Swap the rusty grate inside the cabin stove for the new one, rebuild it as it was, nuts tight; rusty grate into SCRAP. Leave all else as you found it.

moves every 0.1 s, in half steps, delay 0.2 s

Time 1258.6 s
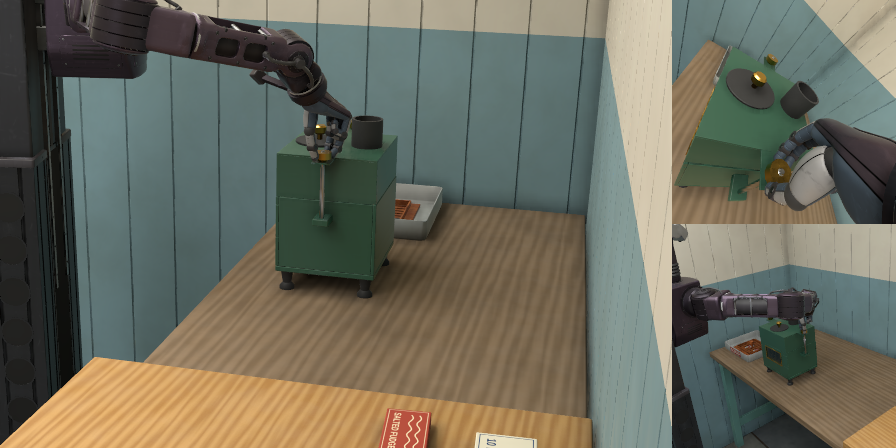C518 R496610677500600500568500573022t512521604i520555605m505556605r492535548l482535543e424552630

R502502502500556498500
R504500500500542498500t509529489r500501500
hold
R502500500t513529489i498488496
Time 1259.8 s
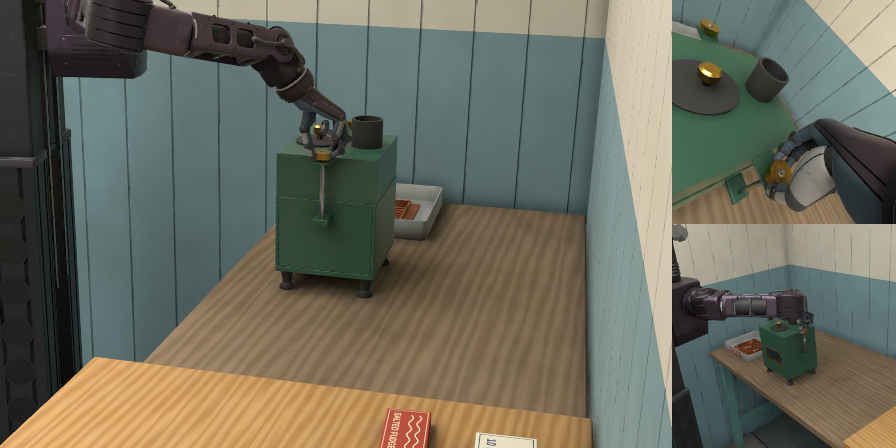C518 R496610677500600501596500526021t511521604i521554605m504556605r492536547l482535543e422551629

hold
hold
R500500502500500500500
hold
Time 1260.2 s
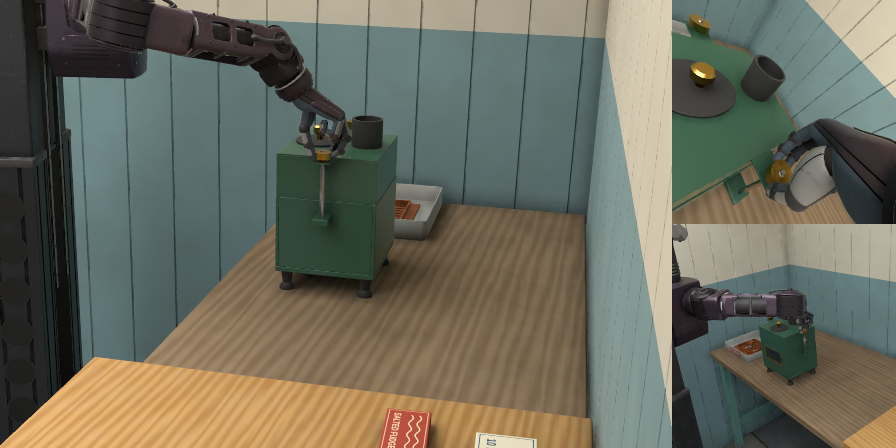C518 R496610677500600500597500523021t511521604i521553605m504556605r492536547l482535543e423551630

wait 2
Rt509525491i497490496m500488495
Rt504511498i499496499m500495499
Rt500499500i500501500m500501500
Rt500497500i500503500m500503500
Rt501496500i500505500m500504500
R500500502t502491500i500511500m500510500r500498502l500500502
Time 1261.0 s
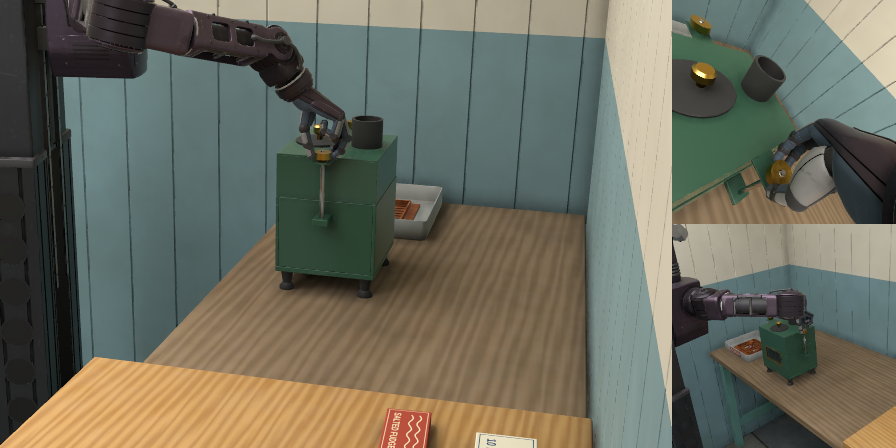C518 R496610677500600500597500523025t510519604i521555605m505558605r492536547l482535543e422551630

Ri499510500m500507500r500498503l500499503
Rt501496500i499506500r500498505l500498505
Rm501501500r500500504
Rr500500502l500500502
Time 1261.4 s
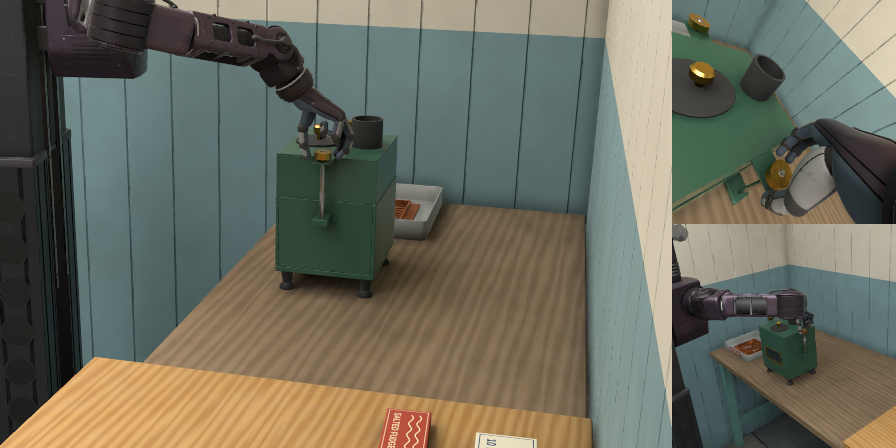C518 R496610677500600500597500523042t512511604i521566605m505566605r492534549l482534545e423551630

Rr500500502l500500501
Rr500499502l501500501
Rr500500502
Rr500500502l500500501
Rl500500501
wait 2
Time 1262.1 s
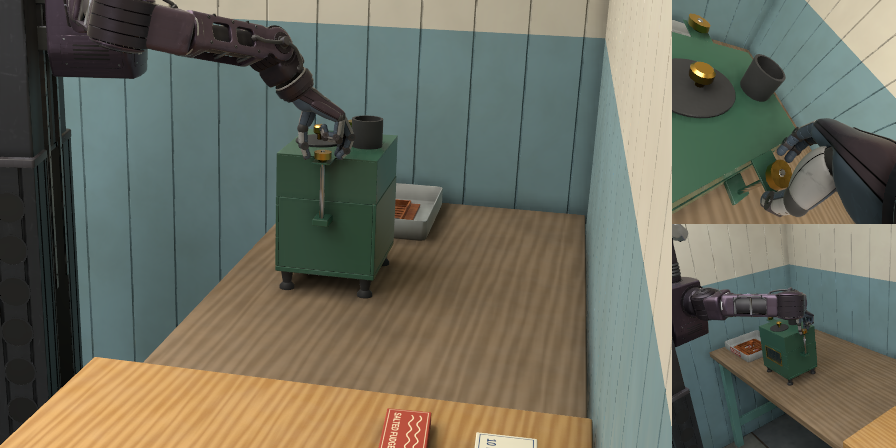C518 R496610677500600500597500523043t512512604i520566605m506567605r492534555l482533550e423551630

R500478502t500491500i500509500m500509500
R500454500500502500500
R502426500500506500500
R504410500500512500500i500503500
R508418497500522500500
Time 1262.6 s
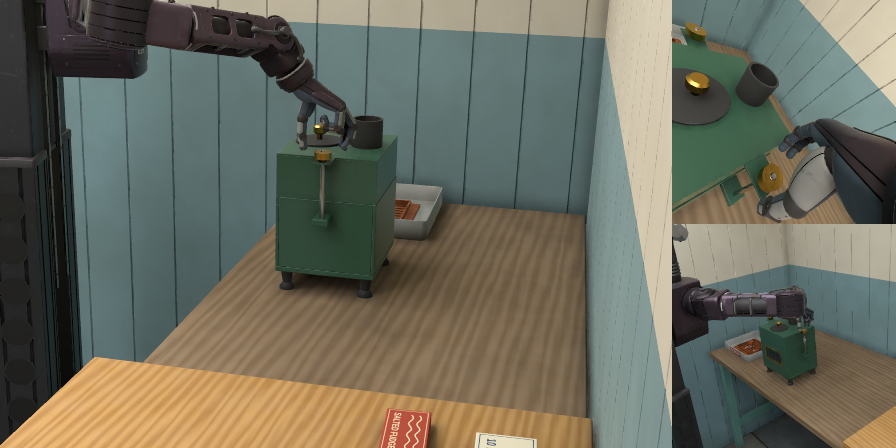C518 R496606677500600500598500522055t512505604i520573605m506573605r492534556l482533550e422550629

R513434493500532500500
R517450491500536500500
R517458493498534500500
R510468495498526500500
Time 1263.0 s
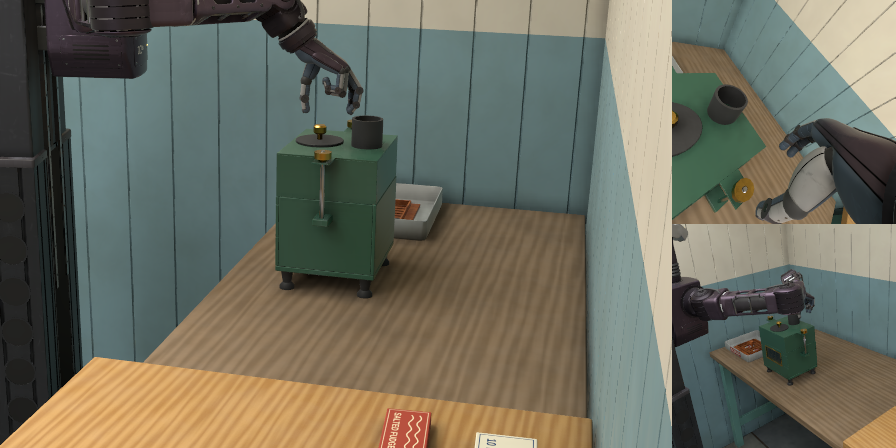C518 R498590676500600500600500508061t512503604i520576605m506575605r492534556l482533550e423546630

R506476496500518500500
R502488498500510500500
hold
R500498502
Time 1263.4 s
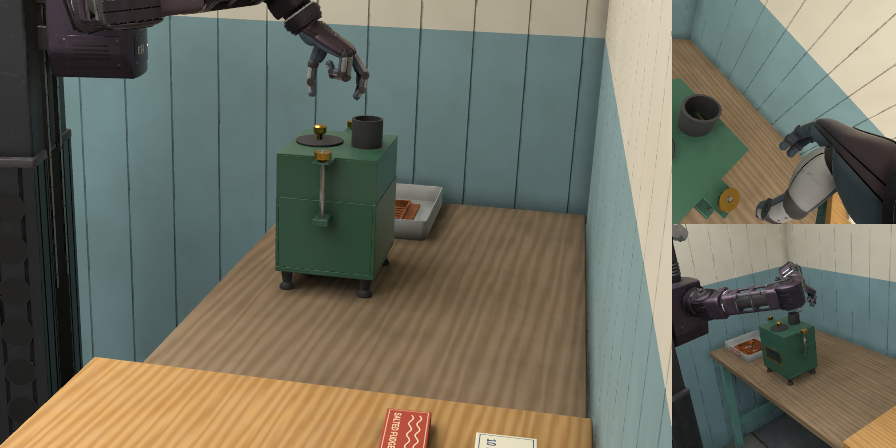C518 R501583674500600500599500488061t512503604i520576605m506575605r492534556l482533550e426543631

hold
hold
hold
hold
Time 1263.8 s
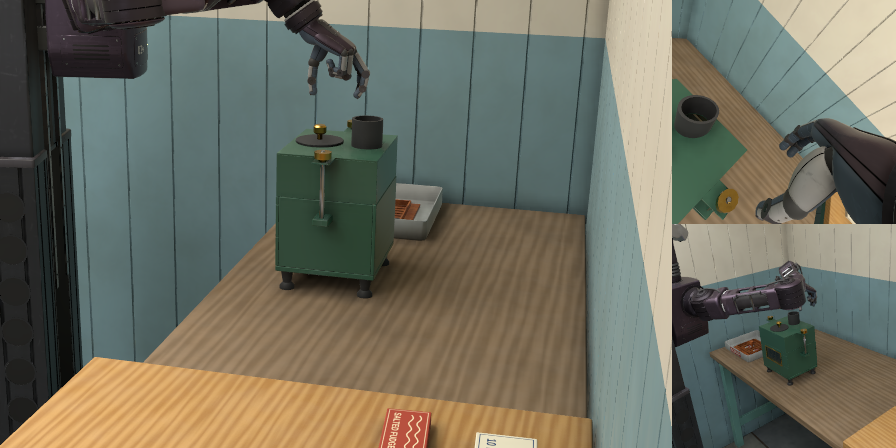C518 R501583674500600500599500487061t512503604i520576605m506575605r492534556l482533550e426543632

hold
hold
hold
hold
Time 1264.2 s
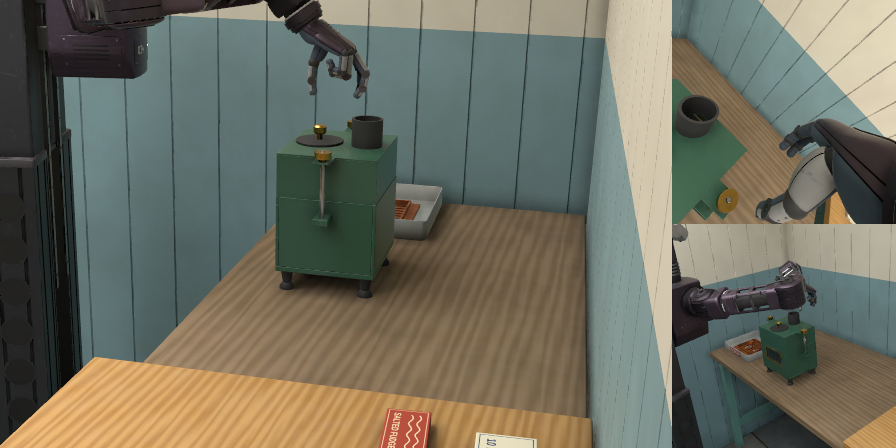C518 R501583674500600500599500487061t512503604i520576605m506575605r492534556l482533550e426543632

done
